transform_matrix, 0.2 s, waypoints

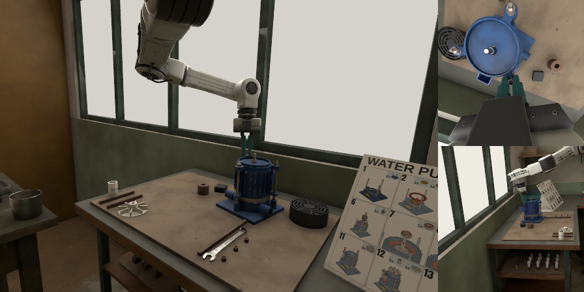R 691 192 186, -7 -15 -99, -74 67 -5, 12. Base. Camera 114 -444 378, 57 80 -20, 82 -58 4
matrix: -0.664 -0.744 -0.071 0.691 -0.730 0.666 -0.152 0.192 0.161 -0.049 -0.986 0.186; gripper: 0.012
base: 0.000 0.000 0.000

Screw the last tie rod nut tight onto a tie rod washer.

matrix: -0.923 -0.379 -0.065 0.691 -0.365 0.917 -0.160 0.192 0.120 -0.124 -0.985 0.187; gripper: 0.000
